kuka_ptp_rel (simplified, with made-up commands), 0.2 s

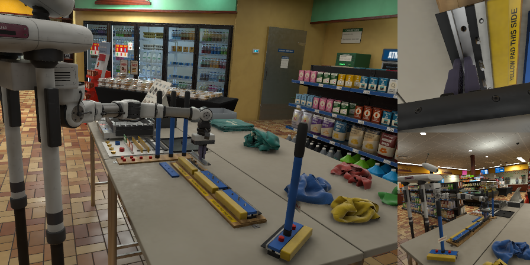R joints -20 84 89 57 95 88 77, 894 -97 79, -1 0 -100, -91 41 1, 5. Torso joints 675. Base. Camera -286 -1088 583, 73 64 -24, 66 -74 6

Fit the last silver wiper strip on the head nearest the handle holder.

PTP_REL {A1 -0.69, A2 -1.15, A3 0.76, A4 0.96, A5 0.64, A6 -1.15, A7 -0.38}
GRIP(0.3)
